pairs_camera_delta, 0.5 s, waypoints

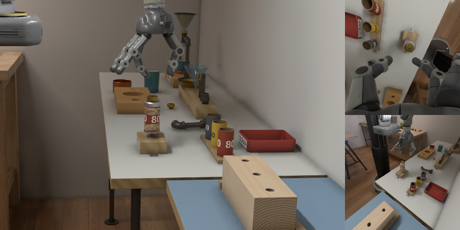R -43 -133 1691, 5 98 19, -94 11 -33, 51, tips 0 -39 175, 30 125 157, 0 36 178, -30 125 157. Camera 1330, 3 -97 -24

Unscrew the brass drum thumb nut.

position x=-13 y=+0 z=-27 rotation rx=-3.2 ry=+8.4 rz=+5.3 grip=+1 thumb thumb_x=+0 thumb_y=+0 thumb_z=+0 index index_x=+0 index_y=+0 index_z=+0 middle middle_x=+0 middle_y=+0 middle_z=+0 ring ring_x=+0 ring_y=+0 ring_z=+0
